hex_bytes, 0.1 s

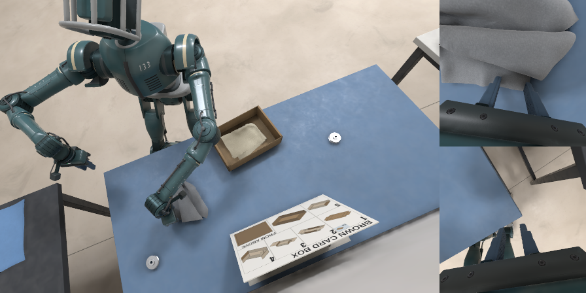R -654 844 326, 0 100 0, -100 0 -4, 28. L -308 974 149, -1 100 0, 38 0 -92, 45. Base. Camera 1776, -10 90 42, 99 11 0

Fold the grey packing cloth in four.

800800800800800800BE48027FA81C800800800985800800800
